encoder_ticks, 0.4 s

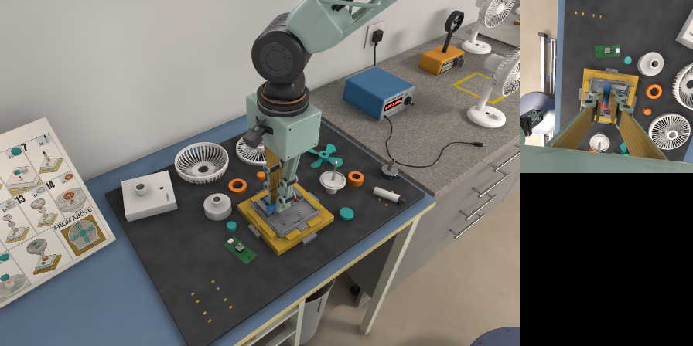R joints 54 40 94 1 46 124, 516 -661 96, 1 1 -100, 1 -100 -1, 15. Torso joints 53. Camera 850 -235 689, -40 -60 -69, -82 57 -2
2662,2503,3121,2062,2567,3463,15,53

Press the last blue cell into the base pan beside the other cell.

2678,2506,3130,2049,2557,3455,8,53
